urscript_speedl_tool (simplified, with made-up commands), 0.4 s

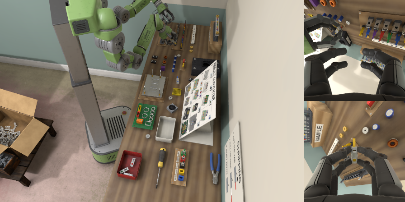R 151 1026 1412, 53 81 27, -66 59 -47, 10, tips 19 -13 146, 18 13 146, -18 13 146, -18 -13 146. L 147 954 1535, 59 60 -54, 37 39 84, 33, tips 18 25 131, 18 -24 130, -18 -24 131, -18 23 130. Base. Camera 1990, 0 78 63, 100 0 0

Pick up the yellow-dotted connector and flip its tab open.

right: speedl(in_tool([-0.002, -0.002, 0.002, 0.00, 0.00, 0.00]), a=5)
right: rq_move(255)
right: set_thumb([0.000, 0.000, 0.000])
right: set_index([0.000, 0.000, 0.000])
right: set_middle([0.000, 0.000, 0.000])
right: set_ring([0.000, 0.000, 0.000])
left: speedl(in_tool([0.001, 0.004, -0.001, 0.00, 0.00, 0.00]), a=5)
left: rq_move(188)
left: set_thumb([0.000, 0.000, 0.000])
left: set_index([0.000, 0.000, 0.000])
left: set_middle([0.000, 0.000, 0.000])
left: set_ring([0.000, 0.000, 0.000])
set_base([-0.005, -0.019, -0.020])
